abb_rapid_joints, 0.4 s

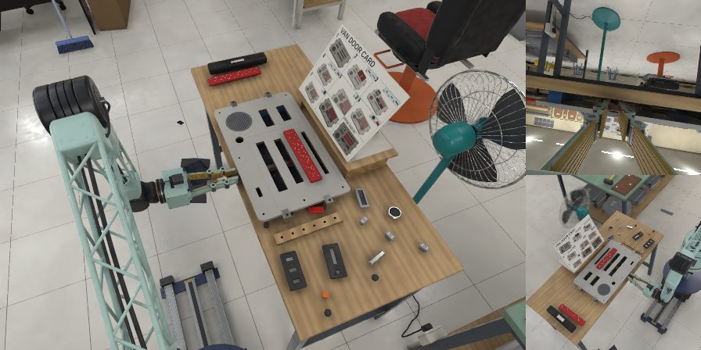R joints -2 62 116 -84 86 -2, 663 -314 28, -6 -100 -8, 100 -6 0, 25. Torso joints 30. Base. Camera -21 -177 1036, 53 -21 -82, -36 -93 0
MoveAbsJ [-2.0,62.0,116.4,-84.4,85.6,-1.6], vmax, fine, tool0;
g_MoveTo 24.7;
Set_torso [29.9];
Set_base [0.0,0.0,0.0];

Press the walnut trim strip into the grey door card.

MoveAbsJ [-1.9,62.5,112.6,-85.0,86.1,-4.9], vmax, fine, tool0;
g_MoveTo 10.1;
Set_base [0.2,-0.1,0.0];
